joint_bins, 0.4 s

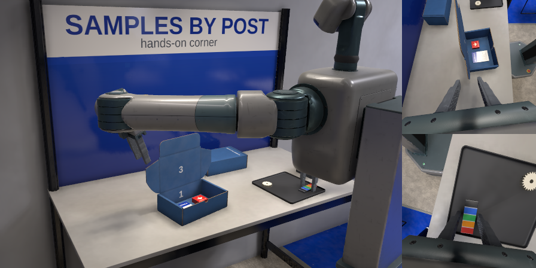R joints 78 74 -124 113 65 -51 -39, 402 -473 818, 0 0 -100, 100 -3 0, 49. L joints 88 46 -95 82 108 -69 -58, 689 256 1051, 2 -38 -93, -100 0 -2, 50. Torso joints 836. Base. Camera -474 1025 1589, 70 -65 -30, -67 -74 3

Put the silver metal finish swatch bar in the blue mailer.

128 128 128 128 128 128 128 88 128 128 128 128 128 128 128 100 128 128 128 128
